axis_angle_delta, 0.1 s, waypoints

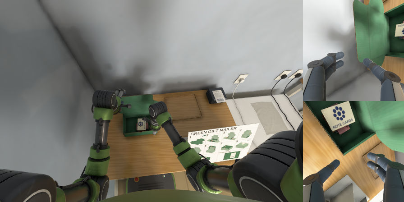R 431 -80 154, 32 -15 -93, 86 -36 36, 66, tips 0 -42 145, 12 41 147, -12 41 147. L 538 117 345, 75 -21 -62, -60 17 -78, 46, tips 0 32 146, 12 -31 147, -12 -31 147. Base. Camera 100 -6 1023, 51 -5 -86, -10 -99 0

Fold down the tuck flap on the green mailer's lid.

right position: -0.6 -1.3 0.3; rotation: -0.24 -0.23 0.94 11.6; thumb: 0.0 0.0 0.0; index: 0.0 0.0 0.0; middle: 0.0 0.1 0.0
left position: 3.5 -2.6 0.5; rotation: -0.04 -0.23 0.97 10.9; gripper: 4.6; thumb: 0.0 -0.1 0.0; index: 0.0 0.0 0.0; middle: 0.0 0.0 0.0
base: 0.0 0.0 0.0
